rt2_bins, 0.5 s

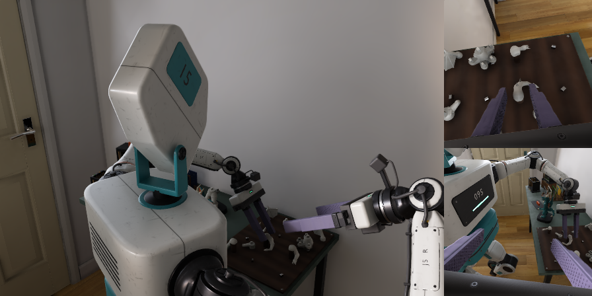R 335 -161 1072, -28 83 -48, 96 22 -18, 128. L 508 165 785, 18 -54 -82, -95 -31 0, 42. Camera -231 -671 1533, 52 77 -37, 83 -56 -1

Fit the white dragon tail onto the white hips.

0 128 128 128 128 128 128 0 128 128 130 128 128 128 255
